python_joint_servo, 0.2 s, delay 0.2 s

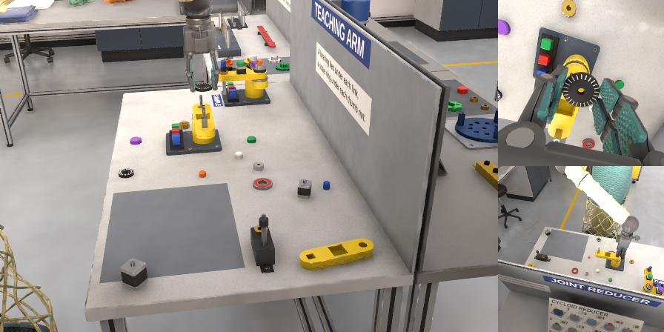R joints 118 1 58 86 -57 -65 -23, 731 199 174, 1 0 -100, 100 2 1, 46. Torso joints 660. Base. Camera 699 -1199 652, 9 88 -47, 99 -12 -2
arm.servo_j([2.064, 0.024, 1.014, 1.495, -0.991, -1.135, -0.396])
arm.gripper.move(0.046)
torso.move(0.660)
base.move(0.000, 0.000, 0.000)

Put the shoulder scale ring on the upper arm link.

arm.servo_j([2.069, 0.033, 1.010, 1.525, -0.989, -1.127, -0.384])
arm.gripper.move(0.038)
